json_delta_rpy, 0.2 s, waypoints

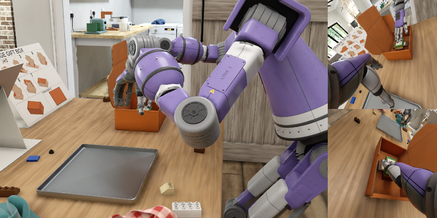R 431 -271 842, -7 -24 -97, 29 92 -25, 32, tips 56 104 74, 27 143 97, 4 158 96, -18 145 97. L 433 116 923, 0 0 -100, -67 74 0, 96, tips 15 11 123, 21 -100 126, 3 -104 125, -13 -106 122. Base. Camera 129 1193 1248, 18 -94 -29, -98 -19 1

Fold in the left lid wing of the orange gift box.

{"right": {"position": {"x": -2.2, "y": -2.2, "z": -5.1}, "rotation": {"roll": -2.0, "pitch": 1.3, "yaw": -0.2}, "grip": 0.18, "thumb": {"thumb_x": -0.1, "thumb_y": 0.0, "thumb_z": 0.0}, "index": {"index_x": 0.1, "index_y": -0.5, "index_z": 0.2}, "middle": {"middle_x": 0.0, "middle_y": -12.0, "middle_z": 13.0}, "ring": {"ring_x": -0.1, "ring_y": 0.5, "ring_z": -0.2}}, "left": {"position": {"x": 2.0, "y": -0.9, "z": -1.0}, "rotation": {"roll": 0.0, "pitch": -0.1, "yaw": 0.1}, "thumb": {"thumb_x": 0.1, "thumb_y": 0.0, "thumb_z": 0.5}, "index": {"index_x": 0.3, "index_y": -4.2, "index_z": -1.2}, "middle": {"middle_x": 0.1, "middle_y": 0.1, "middle_z": -0.1}, "ring": {"ring_x": 0.0, "ring_y": -0.2, "ring_z": 0.0}}}
